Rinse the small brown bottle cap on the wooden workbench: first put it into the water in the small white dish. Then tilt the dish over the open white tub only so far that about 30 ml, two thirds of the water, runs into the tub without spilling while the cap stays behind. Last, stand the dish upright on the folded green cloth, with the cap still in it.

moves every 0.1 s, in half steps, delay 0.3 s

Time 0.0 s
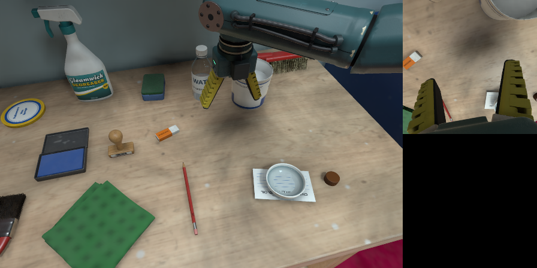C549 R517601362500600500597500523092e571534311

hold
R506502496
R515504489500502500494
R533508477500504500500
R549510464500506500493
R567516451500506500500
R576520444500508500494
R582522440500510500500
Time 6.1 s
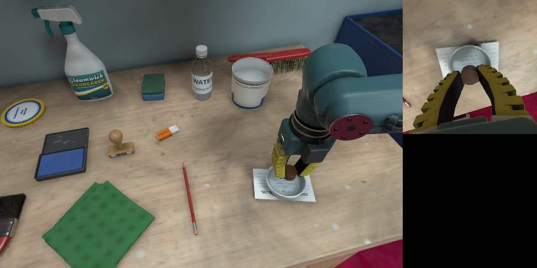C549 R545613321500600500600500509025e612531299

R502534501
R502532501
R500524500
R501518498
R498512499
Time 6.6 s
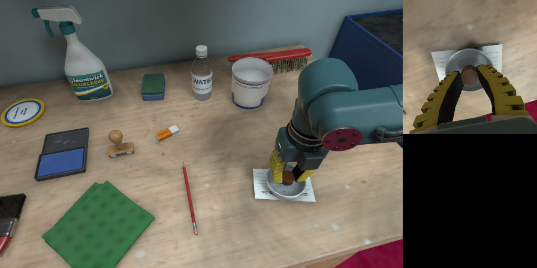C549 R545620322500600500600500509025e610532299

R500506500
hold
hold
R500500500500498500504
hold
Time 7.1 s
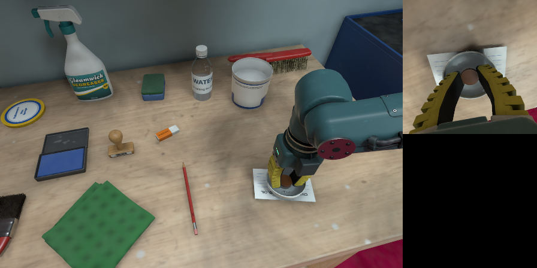C549 R545623322500600500600500509025e609533299

hold
hold
R500496500
R500486500
R500474500502500501500
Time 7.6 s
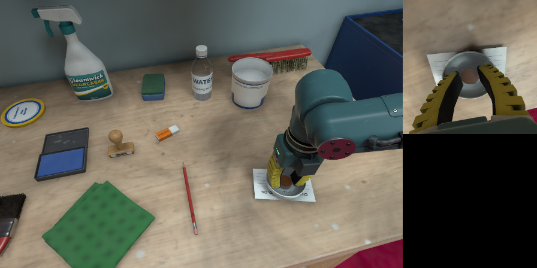C549 R545623322500600500599500510029e609533299

R500464500504500501500
R501468498506500500540
R501482498513502501540
R500494496519500501540
R501498492525500501540
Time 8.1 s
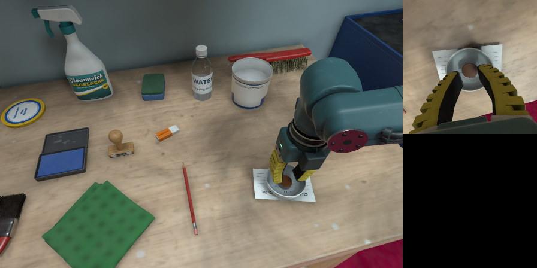C549 R545616321500600503599500510030e613531300

R500498489527500502538
R502500490529500503500
R500500494528500505500
R500498494525500503500
R500498496518500503500
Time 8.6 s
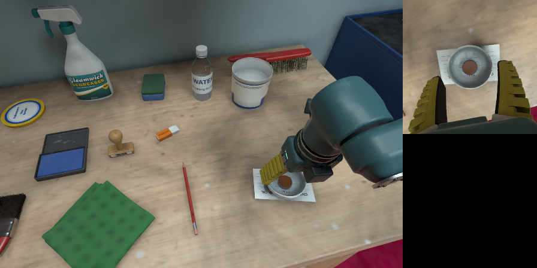C549 R546615319498597526600499510091e615530311

R498498495512500503500
R501500498506500500500
hold
hold
R501504503504500500500
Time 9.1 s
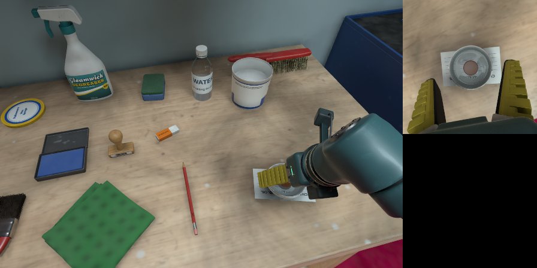C549 R545614318495591540600501510092e611530318

R500510504509500499500
R498518510514500501500
R499524513518500503500
R500530515519500501500
R499532513514500501500
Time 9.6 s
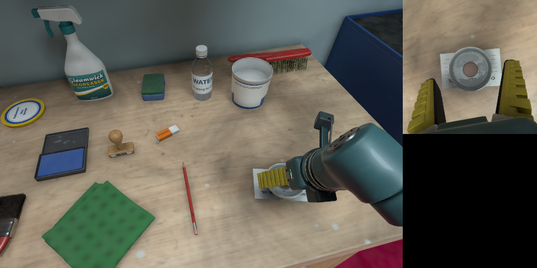C549 R545617319495589546600500510092e609531318

R499526508510500502500
R500518506506500500500
hold
hold
hold
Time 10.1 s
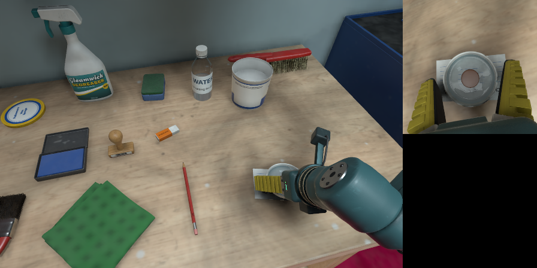C549 R545624322495582557600500509092e603533316

R500500500500500500488
hold
hold
hold
R500500500500500500482
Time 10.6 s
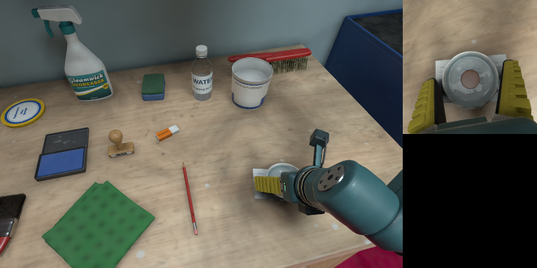C549 R545624322495582557600500509081e603534316

hold
hold
hold
hold
hold
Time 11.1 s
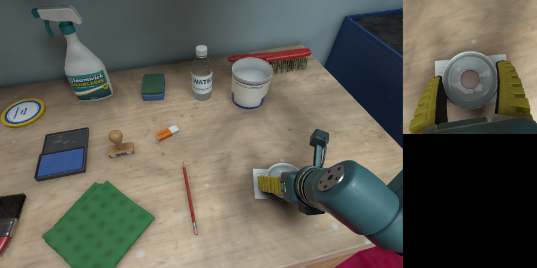C549 R545624322495582557600500509078e603534315

R500496500
R499492502
R499484504
R499476508
R499468519502498501500
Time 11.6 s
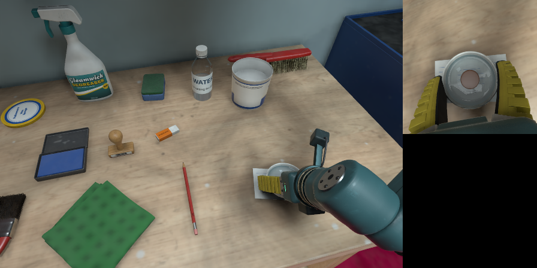C549 R545623322495582557600500510078e603533316

R496462531502496501500
R496456543500496500500
R493454551500496500500
R492454557502494501500
R491454561502494501500
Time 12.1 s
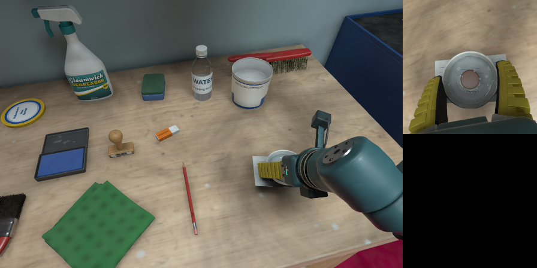C549 R544614329493582556599500512078e610531315

R492454564502494501500
R491454565504494501500
R490458567504494500500
R490462569503494499500
R489470571502494501500
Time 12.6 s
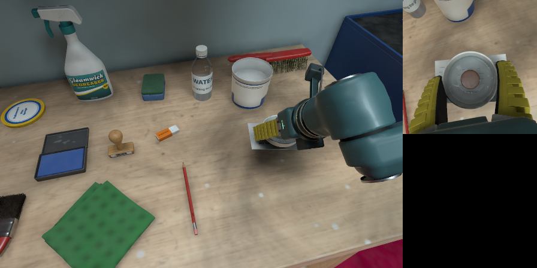C549 R542602345490583556599500517078e617530302

R490478574502492501500
R489486577502492501500
R489490577502494501500
R489494577502494501500
R488498573501494498500
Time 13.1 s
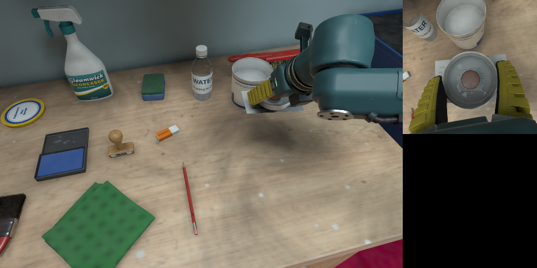C549 R540595365486582555597500523078e607532292

R489500565501494498500
R491498555500494500500
R494498543
R494498532500498500500
R494500519
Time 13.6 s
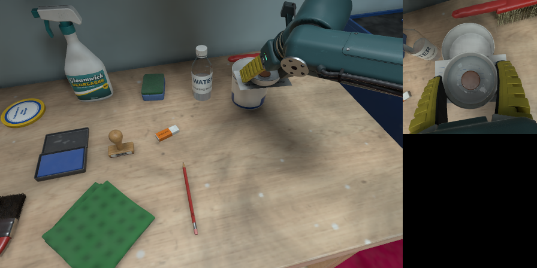C549 R538595383484582555596500529078e594535295

R498500510
R499500504
hold
hold
hold
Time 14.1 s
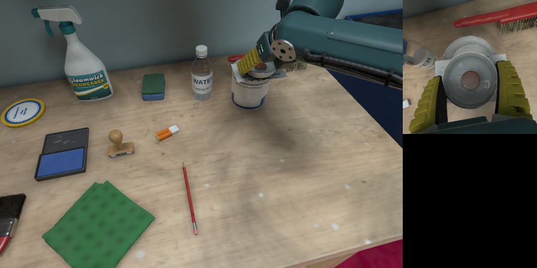C549 R537595388483582555596500530078e590535298

hold
hold
hold
R500498500498498499500
R500498500496498499500
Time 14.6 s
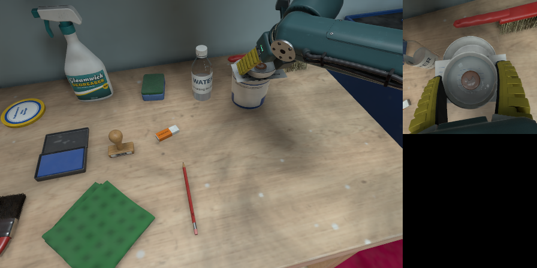C549 R537595388483582555596500530078e590535298

R500498500492500499500
R501500498486502497500
R500498500483500495500
R500496500481500494500
R500496500481500493500
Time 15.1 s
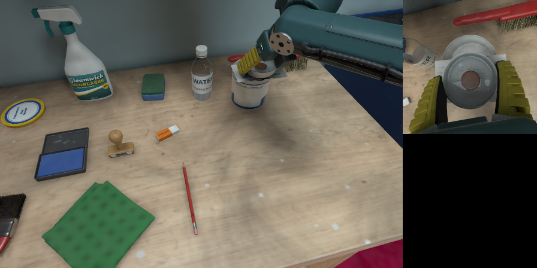C549 R537595388484585550595500530078e588535299

R500498500481500493500
R500498500483500495500
R500496500484500496500
R500496500485500494500
R499494502487500495500
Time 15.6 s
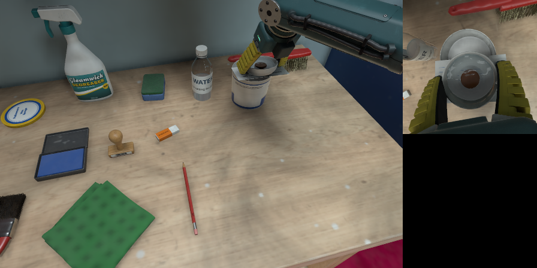C549 R537594388489593534595500530078e583535305

R500494500486500497500
R500494500486500497500
R499494502489500496500
R500496500489500496500
R500496500489500496500
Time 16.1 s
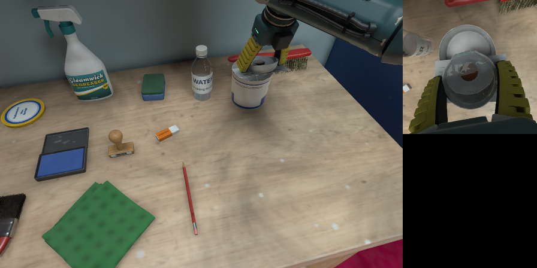C549 R537593388493597522595500530078e578534310

R499496502491500496500
R500496500492500499500
R500498500494500500500
R499498502496500499500
hold
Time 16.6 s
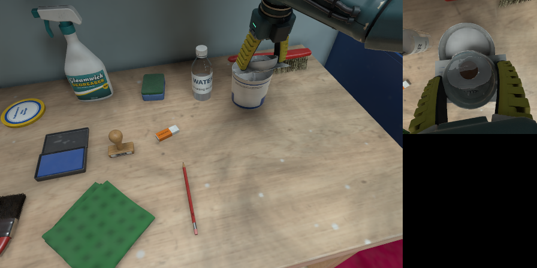C549 R537592388496599513595500530078e575533314

R500500500498500499500
hold
R500498500
hold
hold
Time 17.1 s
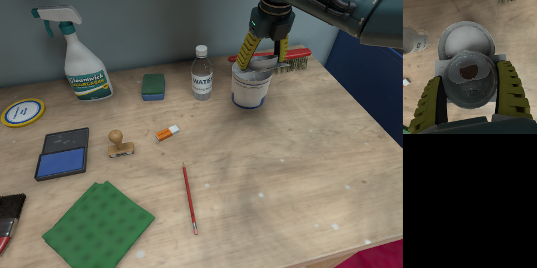C549 R537592388496599511595500530078e574532316

hold
hold
hold
hold
hold
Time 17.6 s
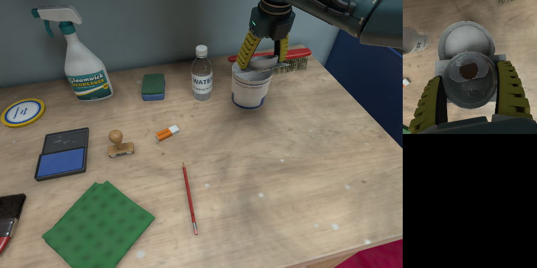C549 R537592388496599511595500530078e574532316

hold
hold
hold
hold
R500500500504500501500
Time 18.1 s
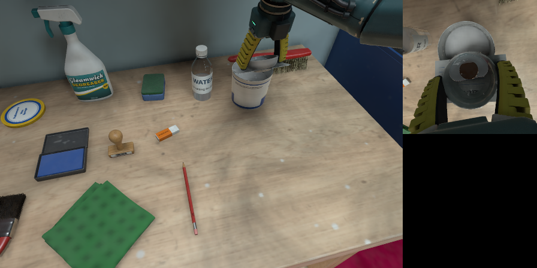C549 R537592388496599511595500530078e574532316

R500502500507500503500
R501504498514500503500
R501506498519500506500
R501508498525500508500
R500510500530500510500
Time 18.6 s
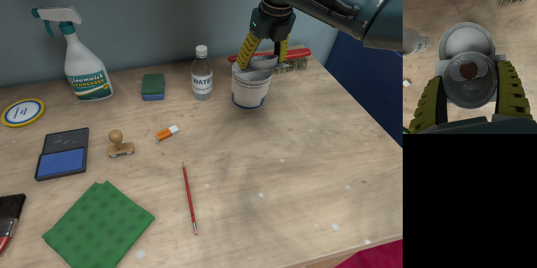C549 R537592388495599516595500530078e576533313

R500508500532500511500
R500504500534500511500
R499502502530500510500
R500502500525500508500
R499498502519500506500
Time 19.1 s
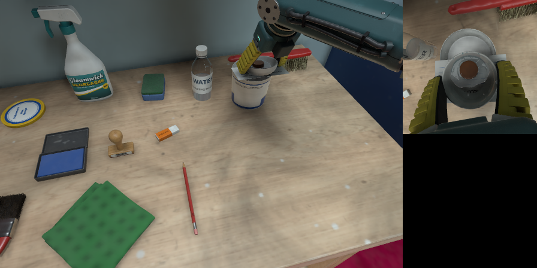C549 R537594388487590542595500530078e585535302

R501500498511500504500
R498500499506500502500
hold
hold
hold
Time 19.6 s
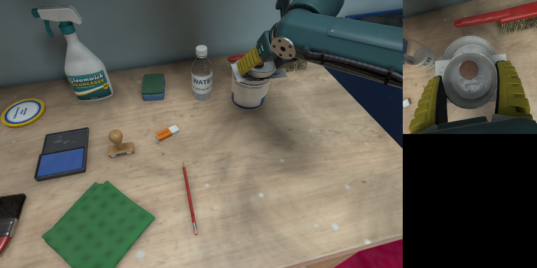C549 R537595388483582554595500530078e590535297

hold
hold
hold
hold
hold
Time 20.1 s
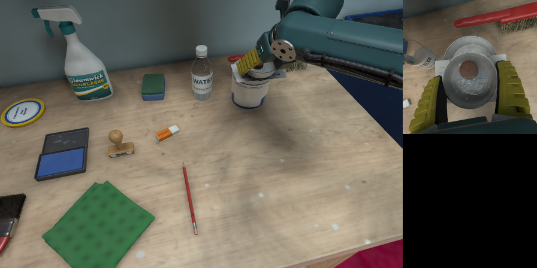C549 R536595388483582554595500530078e590535298

hold
hold
hold
hold
hold
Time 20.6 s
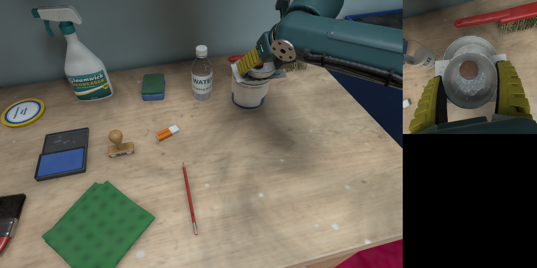C549 R536595388483582554595500530077e590535298

hold
hold
hold
hold
hold
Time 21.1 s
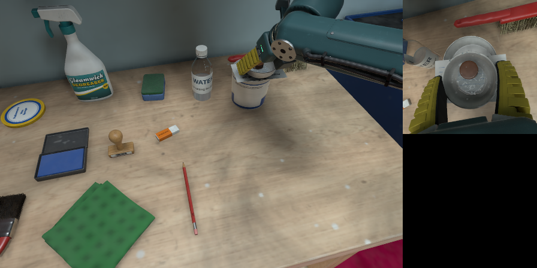C549 R536595388483582554595500530077e590535297

hold
hold
hold
hold
hold
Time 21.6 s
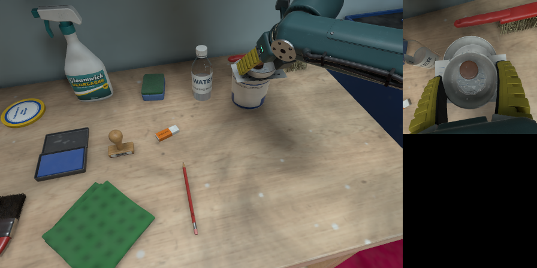C549 R536595388483582554595500530077e590535297

hold
hold
hold
hold
hold
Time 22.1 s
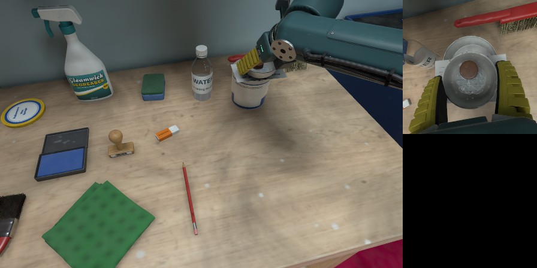C549 R536595388483582554595500530077e590535297

hold
hold
hold
hold
hold
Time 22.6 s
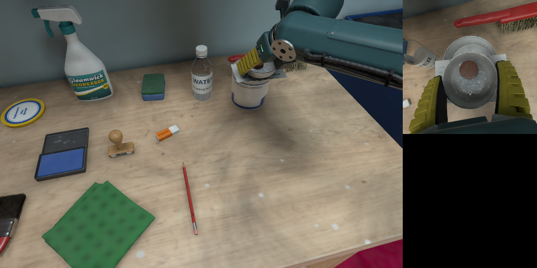C549 R536595388483582554595500530077e590535297

hold
hold
hold
hold
hold
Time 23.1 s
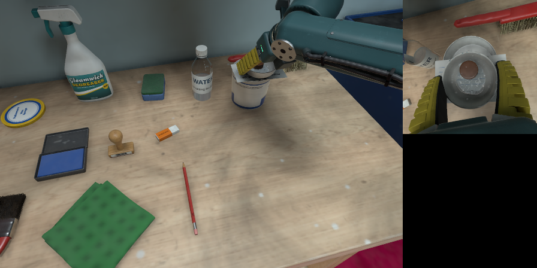C549 R536595388483582554595500530077e590535297

hold
hold
hold
hold
hold
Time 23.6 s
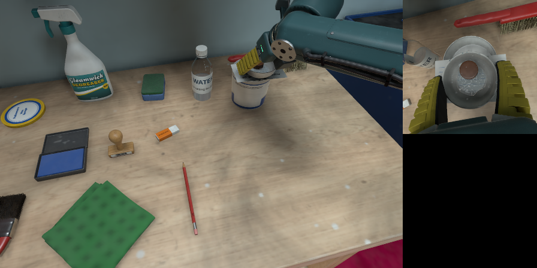C549 R536595388483582554595500530077e590535297

hold
hold
hold
hold
hold
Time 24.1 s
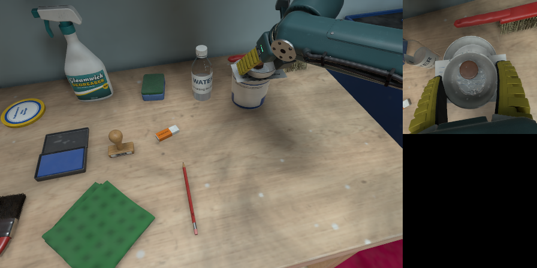C549 R536595388483582554595500530077e590535297

hold
hold
hold
hold
hold
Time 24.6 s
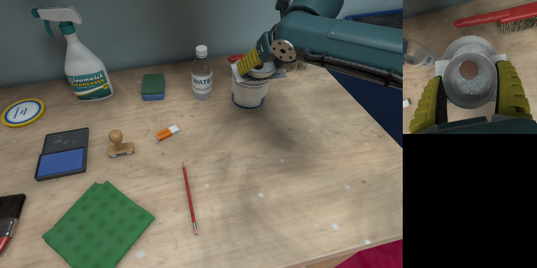C549 R536595388483582554595500530077e590535297

hold
hold
hold
hold
hold
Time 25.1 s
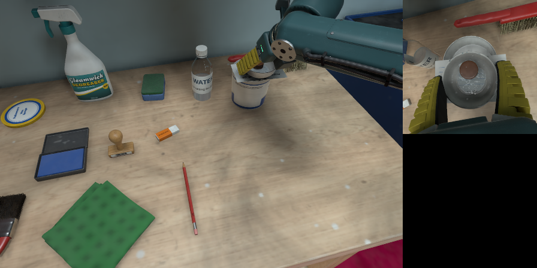C549 R536595388483582554595500530077e590535297

hold
hold
hold
hold
hold
